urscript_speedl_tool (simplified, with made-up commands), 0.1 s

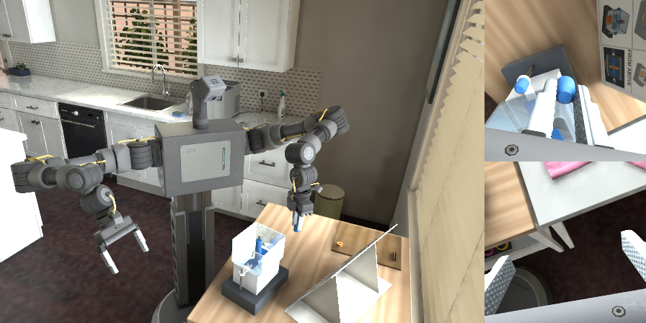R -320 733 834, 49 82 -31, -53 0 -85, 110. L 235 741 1054, 0 100 0, 34 0 -94, 19. Base. Camera 1016, 2 42 91, 100 -4 0

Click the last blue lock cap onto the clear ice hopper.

right: speedl(in_tool([0.000, 0.000, 0.000, 0.00, 0.00, 0.00]), a=5)
right: rq_move(0)
left: speedl(in_tool([-0.218, 0.034, -0.072, 0.00, 0.02, -0.69]), a=5)
left: rq_move(255)
set_base([0.000, 0.000, 0.00])
